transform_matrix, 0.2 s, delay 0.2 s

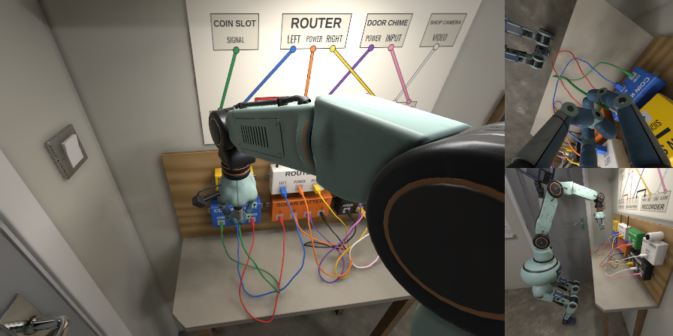R 461 181 1005, 2 0 -100, 100 -3 2, 11, tips 0 27 100, 7 2 144, -6 2 144. Base. Head -8 34. Camera 68 198 1428, 82 -11 -56, -13 -99 0
matrix: 0.032 0.999 0.018 0.461 0.999 -0.032 -0.001 0.181 0.000 0.018 -1.000 1.005; gripper: 0.011; thumb: 0.000 0.027 0.100; index: 0.007 0.002 0.144; middle: -0.006 0.002 0.144
base: 0.000 0.000 0.000
head: -0.132 0.596

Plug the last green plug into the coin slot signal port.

matrix: 0.009 1.000 0.014 0.521 1.000 -0.009 0.001 0.196 0.001 0.014 -1.000 1.003; gripper: 0.019; index: -0.012 0.000 0.133; middle: 0.013 0.001 0.133
